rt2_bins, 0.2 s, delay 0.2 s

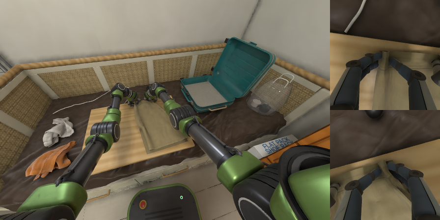R 847 15 41, 44 -2 -90, -5 -100 0, 19, tips 0 -16 146, 12 13 147, -12 27 147. L 824 153 39, 27 0 -96, 17 -98 5, 19, tips 0 18 146, 12 -15 147, -12 -22 146. Base. Head -8 48. Camera 111 -11 720, 66 -9 -75, -14 -99 0

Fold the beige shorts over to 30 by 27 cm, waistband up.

0 128 129 128 128 128 128 255 128 131 128 128 125 128 128 128 128 128 128 128 128 128 128 255 128 127 128 128 129 128 128 129 128 128 128 128 128 128
